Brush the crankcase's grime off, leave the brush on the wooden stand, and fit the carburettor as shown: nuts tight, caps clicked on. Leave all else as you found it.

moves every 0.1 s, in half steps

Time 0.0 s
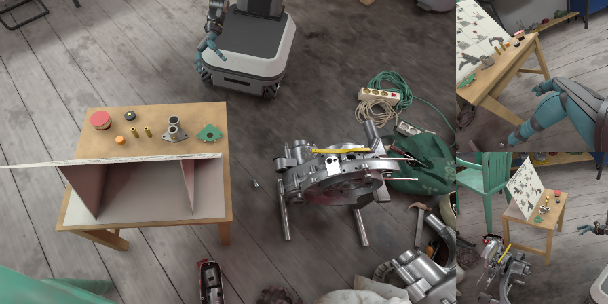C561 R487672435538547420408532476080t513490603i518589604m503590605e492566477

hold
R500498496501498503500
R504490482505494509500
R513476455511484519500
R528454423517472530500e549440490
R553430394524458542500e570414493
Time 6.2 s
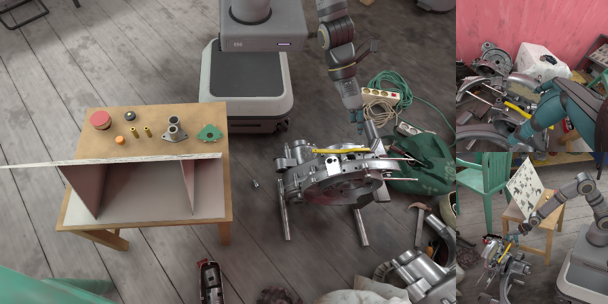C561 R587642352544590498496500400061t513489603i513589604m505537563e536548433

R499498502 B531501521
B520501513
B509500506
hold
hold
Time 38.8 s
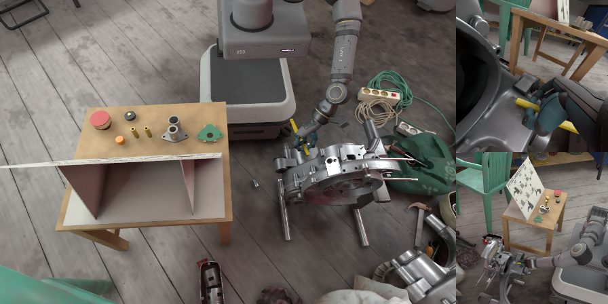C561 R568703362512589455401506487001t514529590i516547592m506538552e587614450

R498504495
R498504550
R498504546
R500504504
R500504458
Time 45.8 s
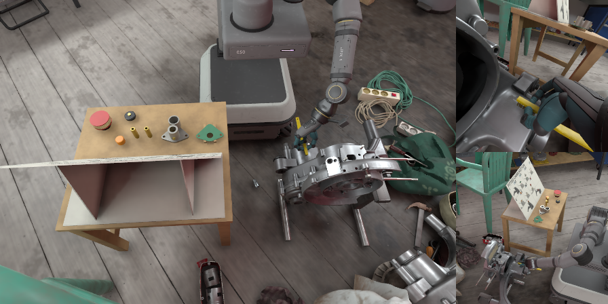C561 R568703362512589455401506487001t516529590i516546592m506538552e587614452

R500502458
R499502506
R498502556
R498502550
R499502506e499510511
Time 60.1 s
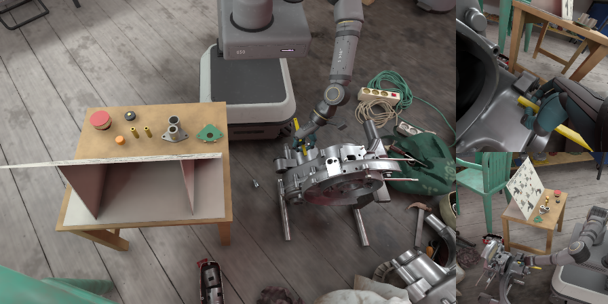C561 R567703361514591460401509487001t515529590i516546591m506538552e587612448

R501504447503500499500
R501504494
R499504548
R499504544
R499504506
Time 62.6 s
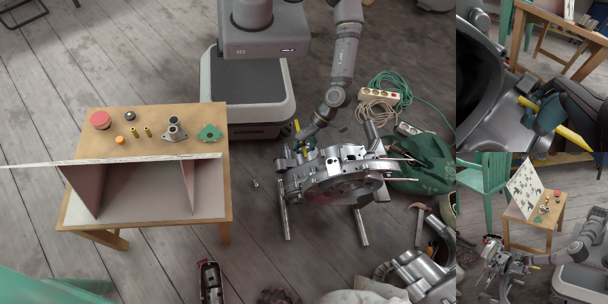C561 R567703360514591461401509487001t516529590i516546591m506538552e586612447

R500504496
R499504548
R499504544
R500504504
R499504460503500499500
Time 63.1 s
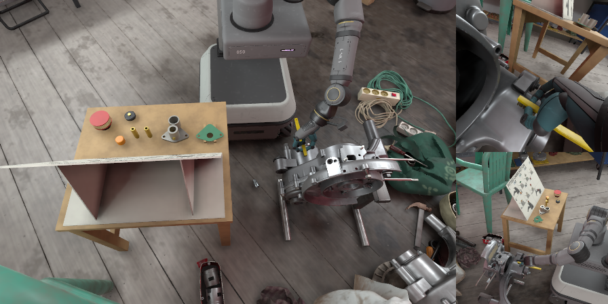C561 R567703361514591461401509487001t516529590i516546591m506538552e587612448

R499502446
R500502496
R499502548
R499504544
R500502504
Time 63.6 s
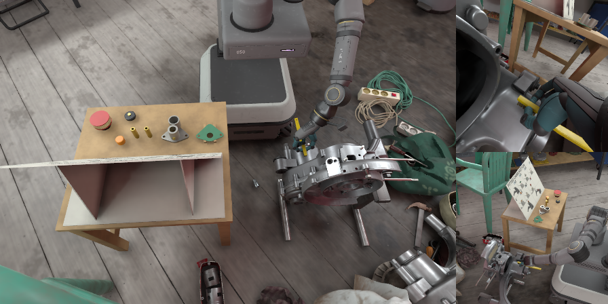C561 R567703362514591462401510487001t516529590i516546591m506538552e587611447

R499504460
R501504447502500501500
R500504496e498512499
R499502548
R499504544
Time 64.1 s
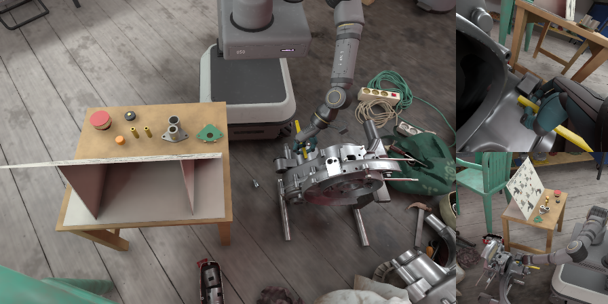C561 R567703361514592462401509487001t516529590i516546591m506538552e586612446

R500502504
R499502460
R501502447
R500502496
R499504548
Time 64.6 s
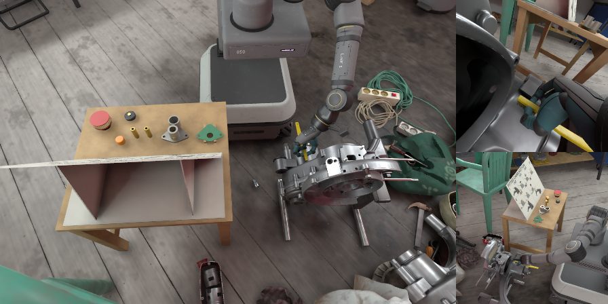C561 R567703358514592463401509487001t516529590i516546591m506538552e586613444

R499504544
R500502504
R499504460
R501504447
R500504496
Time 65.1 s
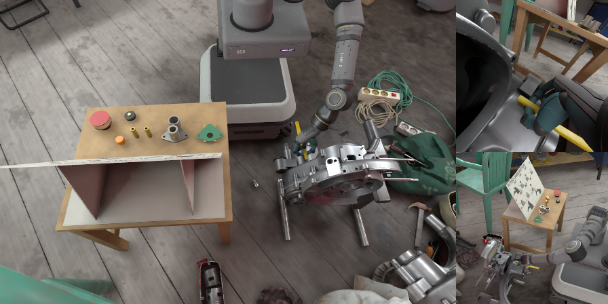C561 R567704357514592463401509487001t516529590i516546591m506538552e586613444

R498502550
R498502546
R498500508
R494480484502498501500
R489458486500494504500
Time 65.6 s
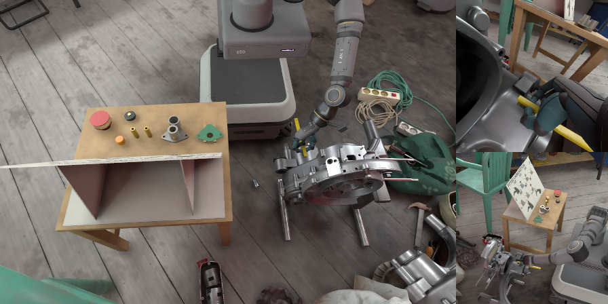C561 R567703361514592463401509487001t516529590i516546591m506538552e586611447

R477434502497486507500
R466424515494478513500
R462428520494476513500
R466442519494478513500t501523483
R476462513
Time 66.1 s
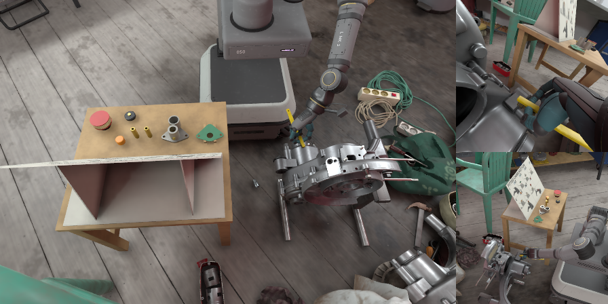C561 R561690363512591461404502473001t516529590i516546592m506538552e588601453

hold
hold
hold
hold
hold
R492472498502494501500
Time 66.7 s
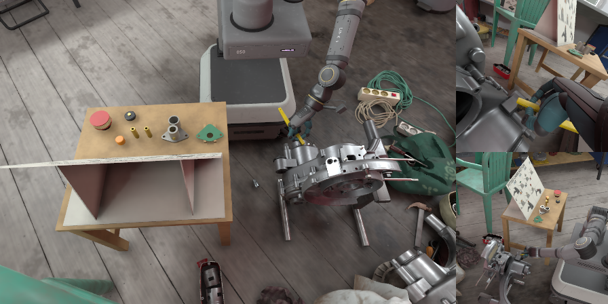C561 R560688364512591461404500471001t514529590i516547592m506538552e588600454

R485442495502488501500
R477404493504480502500
R470380493505476503500
R466364493505472503500
R459362489505470503500
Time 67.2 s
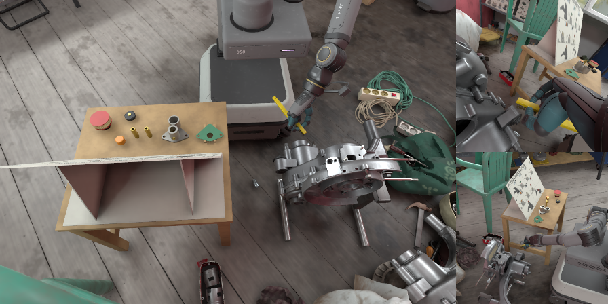C561 R556668362516592465409500458001t514529590i516547592m506538552e585582454

R441376479505466503500
R421400465506460505500
R397438451505454504500
R377468446504450506500
R367486454500446504500t503523484i505478480
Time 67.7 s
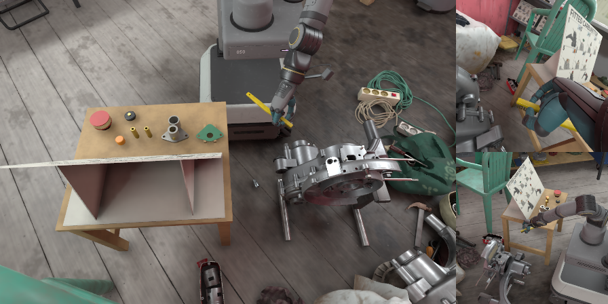C561 R538653355522594475425500434000t513529590i516547592m506538552e566556442

R364490469498444504500e306424401
R366490494495442502500e306444437
R366490516496442500500e323462467
R370494545496442498500e345474490
R375496567496444498500
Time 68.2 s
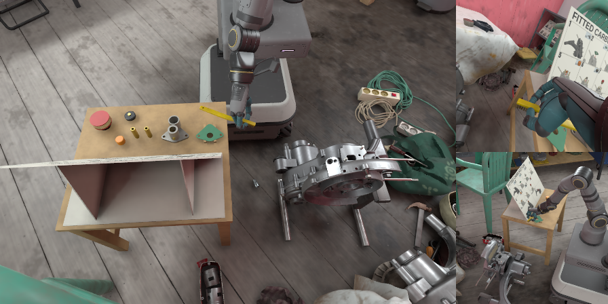C561 R512652356528594483455497411000t512530590i516547592m506538552e531545428

R382500590497448496500
R390502605497452496500
R399506614500456496500
R407508620500460496500
R426534604500466496500
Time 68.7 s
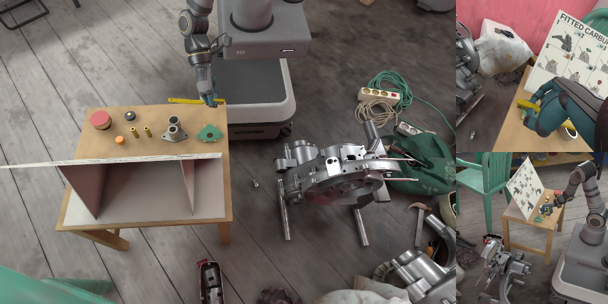C561 R492652376534594490485494401000t512530590i516546592m506538552e515545428

R447566579502476496500t506522484
R469586547501486498500
R484590524
R493580510
R496568503
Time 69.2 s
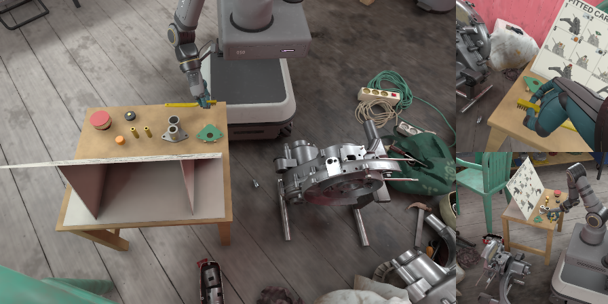C561 R487667384536593493493495400000t512530590i516546592m506538552e505555416

R499548502
hold
R500512500
hold
Rt507523484
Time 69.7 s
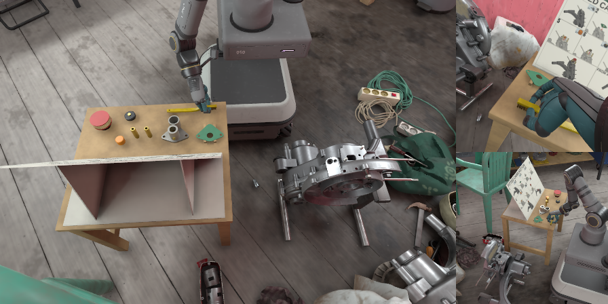C561 R487672384536593493493495400000t512529590i516546592m506538552e502560412

hold
Rt506521486i504480482
Rt503510495i502489493
Rt499500500i500499500
Rt500499500i500501500
Rt500498500i501502500
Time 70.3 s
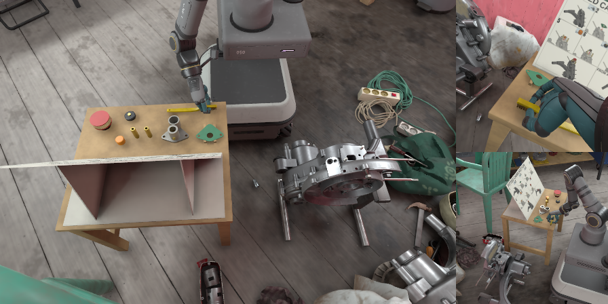C561 R487672384535593493493495400002t512528590i516548592m506538552e502560412

Rt500498500i500502500
Rt500496500i500504500
Rt501495500i499507499m500499504
Rt502497500i499505499m500500505
Rt502500501m500500505
Rm500500505
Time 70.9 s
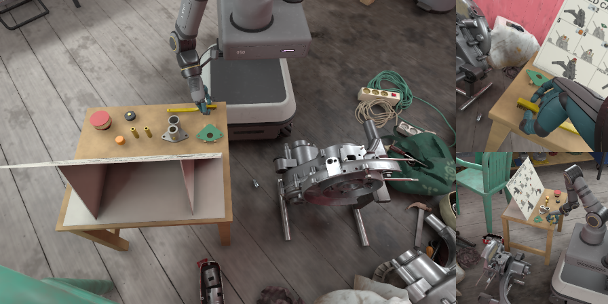C561 R487672384535593493493495400010t514523590i515554591m506537557e502560412

R500486500m500500504
R500466500t500501500m500499504
R500446496
R500430491
R500428476
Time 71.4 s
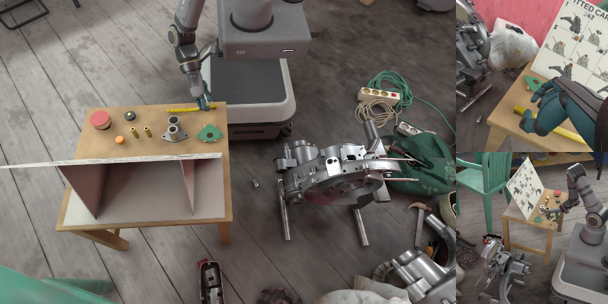C561 R487666384535593493493495400008t514524591i515555591m506536562e505555416

R502432459
R503446448
R501460447
R501474461
R500486476
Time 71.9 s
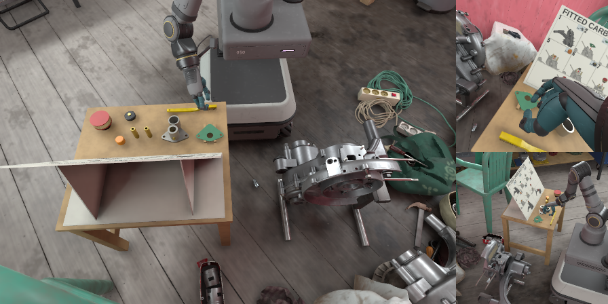C561 R487655375535593493493495400008t514524591i515555591m506536562e510549422

R501494489
hold
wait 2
Ri500500501
Rt500497504i499505507m499500506
Rt500486512i500517513m499507524
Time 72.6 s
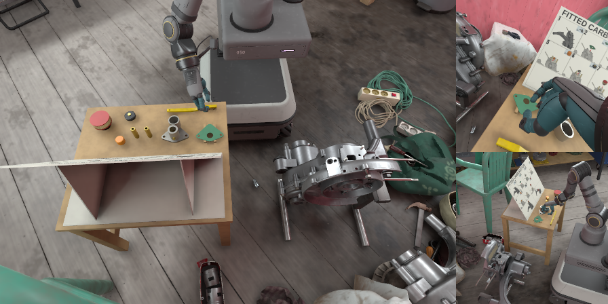C561 R487655374535593493493495400009t514524591i515556594m505536563e510549422

Rt500474513i502528512m499530539
Rt501471508i503527505m501550535
Rt499477502i503515501m501546520
Rt498488499i503507499m501526504
Rt498495499i503503500m500512500
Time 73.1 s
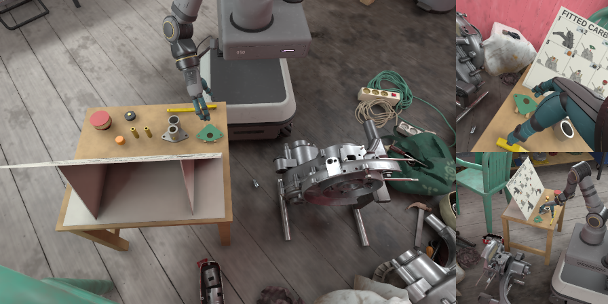C561 R487655374535593493493495400080t513490604i518588605m505586606e510549422

hold
Rm500503500
hold
R501498494500498504500t500504501i500495500m500496499
R502494477501494516500i500495501m500495500
R505488456505490531500t500505501i500496500m500495500
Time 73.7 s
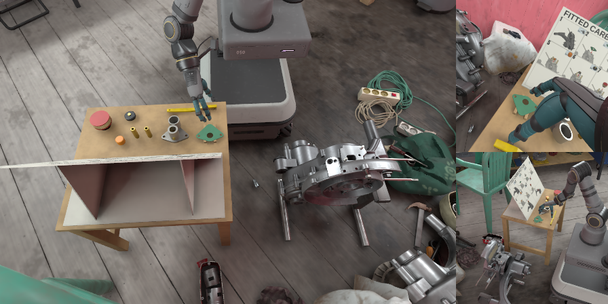C561 R487654373531595493495495400078t513493604i519581607m505586605e511549422

R509484435507486545500t500506501i500503499m500499500
R510492427508486553500t500518502i500499500m500493500
R509522435506486547500t500501500i501504498m500498500e540510477
R508550451505490536500t500507500i500502499m500495500
R503568470503494521500t500492499i501506498m500502500
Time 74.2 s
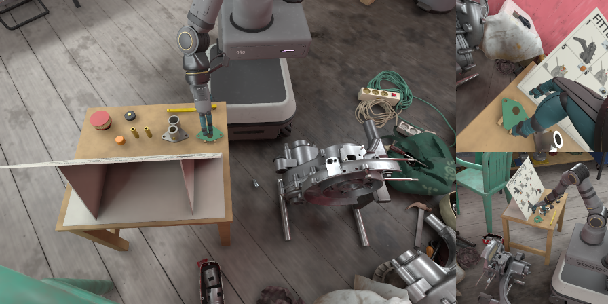C561 R488658361503600500504500400064t513503605i519579607m505580605e518549420

R502564486i501506498
R500544496
hold
hold
hold
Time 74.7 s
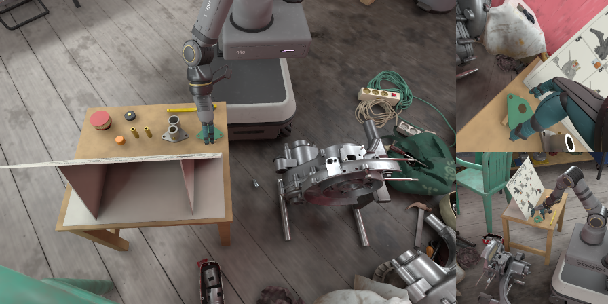C561 R488665360500600500505500400073t513496605i520581607m505583605e519554414

hold
hold
R499510502
R499520502
R499528502
R498528499
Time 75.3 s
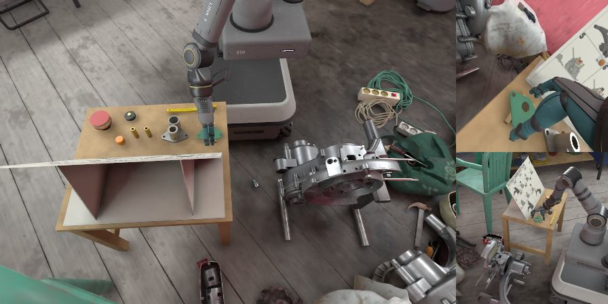C561 R488668360500600500505500400073t513496605i520581607m505583605e518555412

R498520499
hold
R500504500
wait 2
Rt500502500m500497500
Rt500507500i500498499m500495500
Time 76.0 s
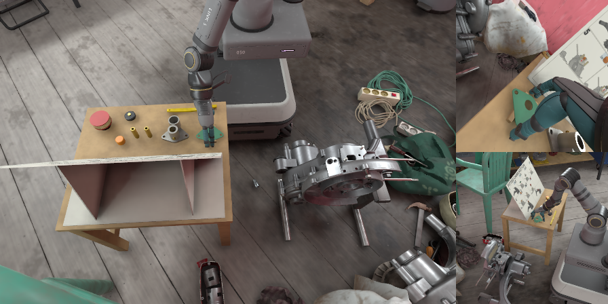C561 R488670360500600500505500400072t513497605i520581607m505582605e518557411

Rt500504500i500494499m500495500
Rt500503500m500495500
Rt500503500i500498498m500495500
Ri500503499
Ri500499499
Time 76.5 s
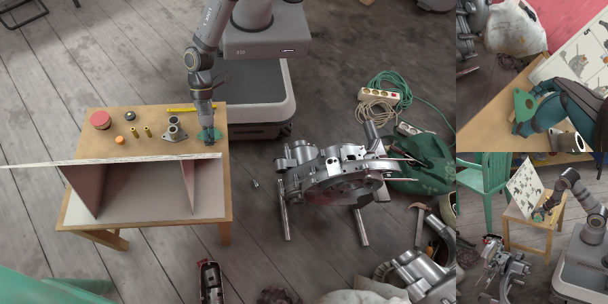C561 R488670360500600500505500400060t513503605i520576606m505575605e518557411

Rt500499500i500501500
Rt500502500i500499500m500498500
hold
Ri500498500m500498500
hold
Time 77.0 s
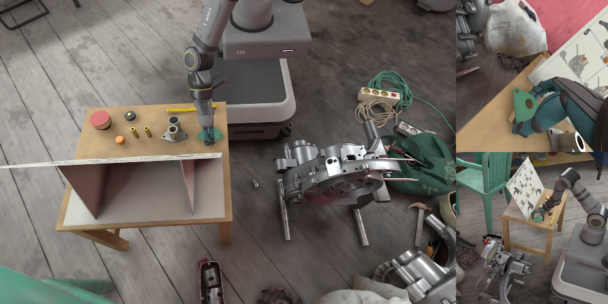C561 R488670360500600500505500400059t513503605i520575606m505574605e518557411

Rt500502500m500497500
hold
Rt500503500
R500496500
R500482500
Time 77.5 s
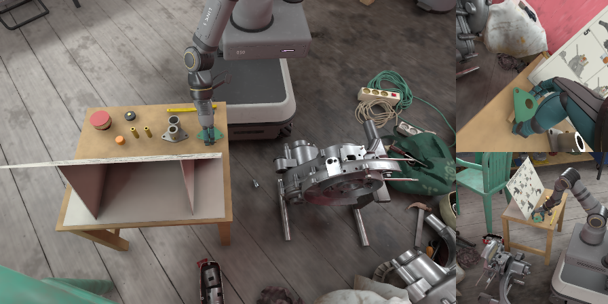C561 R488669360500600500505500400058t513503605i520575606m505574605e518557411

R500464500i500498500
R500452500
R500450500
R500464500
hold
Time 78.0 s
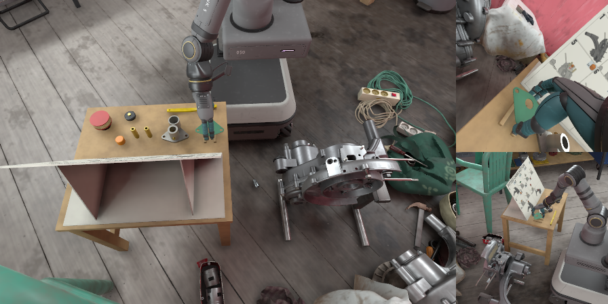C561 R488662360500600500505500400058t513503605i520574605m505573605e518552416

hold
R498496499
hold
hold
R500470500
R505442498
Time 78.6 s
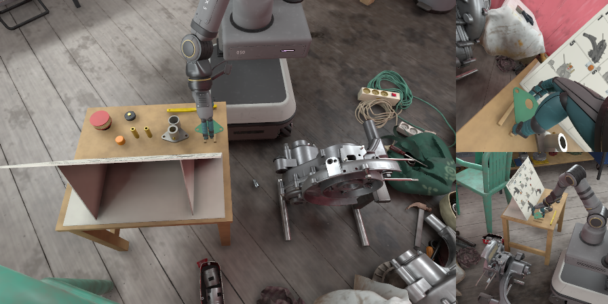C561 R488660360500600500505500400058t513503605i520574605m505573605e518551418

R529418490490496502500
R560416480480490506500
R595436468468484507500
R621464460463480507500
R633484457464478505500e544496505
